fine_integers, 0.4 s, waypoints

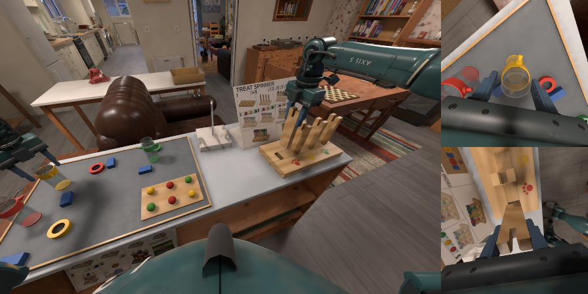R 569 -262 1066, 0 0 -100, -93 -38 1, 44. L 437 612 946, 2 -1 -100, 89 -45 2, 62. Base. Camera 113 0 1348, 74 0 -67, 0 -100 0
56930,-26210,106571,26005,-17526,-35,4375,43688,61221,94619,26608,16391,251,6237,0,0,0

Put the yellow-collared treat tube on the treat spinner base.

56908,-26208,106610,26002,-17527,-30,3405,43652,61223,93083,26606,16382,253,6237,-1,-4,1
